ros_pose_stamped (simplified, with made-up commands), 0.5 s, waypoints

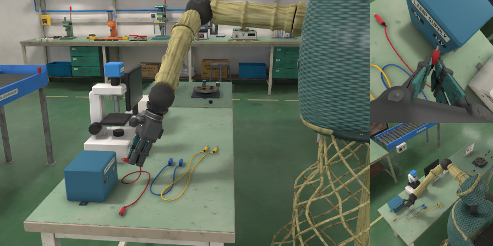R 715 218 83, 35 24 -91, 63 -78 4, 11. Base. Camera 264 1351 598, 23 -92 -31, -97 -24 -1
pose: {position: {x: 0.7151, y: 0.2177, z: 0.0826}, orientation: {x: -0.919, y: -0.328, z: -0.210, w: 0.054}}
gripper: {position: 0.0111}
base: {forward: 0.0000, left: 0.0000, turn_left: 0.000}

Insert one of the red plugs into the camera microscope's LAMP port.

pose: {position: {x: 0.7126, y: 0.0651, z: 0.0773}, orientation: {x: -0.994, y: -0.103, z: -0.029, w: 0.012}}
gripper: {position: 0.0000}
